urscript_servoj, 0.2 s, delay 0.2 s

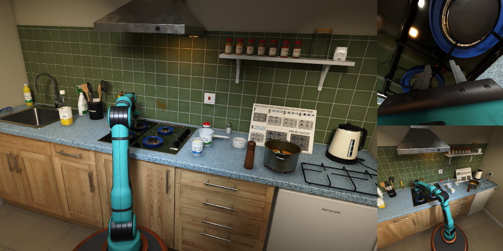R joints -45 12 87 0 82 -19, 570 505 39, 0 -1 -100, -90 44 0, 46. Base. Camera -557 -875 720, 75 56 -36, 60 -80 3
servoj([-0.7829, 0.2056, 1.5140, -0.0056, 1.4225, -0.3365])
rq_move(149)
set_base([0.000, 0.000, 0.0000])

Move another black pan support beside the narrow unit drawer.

servoj([-0.7824, 0.2059, 1.5347, -0.0057, 1.3999, -0.3371])
set_base([0.000, 0.000, 0.0001])
